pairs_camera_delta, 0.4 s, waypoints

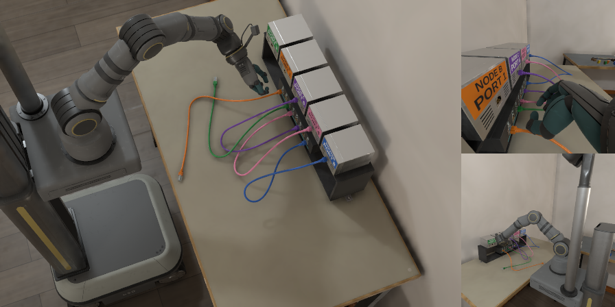R 107 -194 1701, 67 33 67, 4 88 -47, 6, tips 15 26 91, 15 53 92, 5 36 62. Base. Camera 2351, 2 -45 -89

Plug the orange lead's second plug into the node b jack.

position x=-9 y=-3 z=-32 rotation rx=-0.2 ry=+2.2 rz=+4.4 grip=+6 thumb thumb_x=+0 thumb_y=-4 thumb_z=+0 index index_x=+0 index_y=+4 index_z=+0 middle middle_x=+0 middle_y=+0 middle_z=+0 | base forward=+0 left=+0 turn_left=+0.0
